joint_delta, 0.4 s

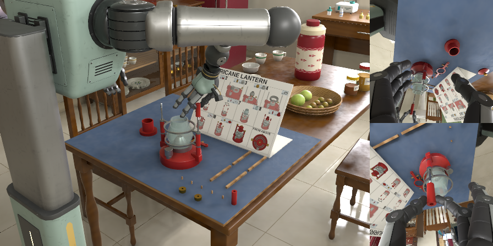R joints 88 49 -105 117 -50 -4 -9, 471 -103 270, 10 42 -90, -96 28 3, 12, tips 0 -16 144, 23 78 145, 0 14 146, -23 82 144. L joints 103 74 -123 123 -50 1 -24, 429 273 268, 13 -35 -93, 94 34 0, 80, tips 0 49 145, 23 -48 147, 0 -48 147, -23 -48 147. Torso joints 889. Base. Camera -575 -951 863, 68 59 -44, 65 -76 -3

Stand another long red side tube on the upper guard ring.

R496499499497503497497488t500512495i500500500m500482492r500500500 L500500500500500500500501t500500500i500500500m500500500r500500500 B500500500
